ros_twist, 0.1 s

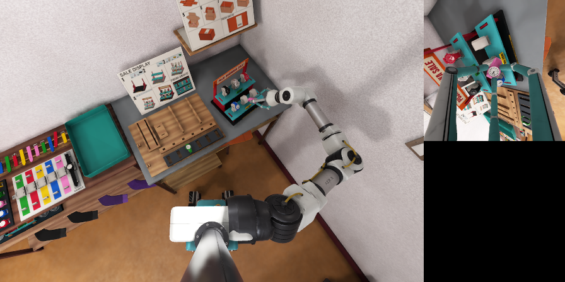R 673 -279 163, 44 37 -82, -89 32 -33, 29, tips 0 -22 199, 18 10 199, -18 10 199. Base. Camera 35 -11 1155, 36 0 -93, -2 -100 -1

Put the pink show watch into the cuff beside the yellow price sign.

twist: {linear: {x: 0.083, y: -0.001, z: -0.048}, angular: {x: 0.85, y: 0.27, z: -0.98}}
gripper: {position: 0.014}
thumb: {thumb_x: 0.000, thumb_y: 0.000, thumb_z: 0.000}
index: {index_x: 0.000, index_y: 0.000, index_z: 0.000}
middle: {middle_x: 0.000, middle_y: 0.000, middle_z: 0.000}
cmd_vel: {linear: {x: 0.000, y: 0.000}, angular: {z: 0.00}}
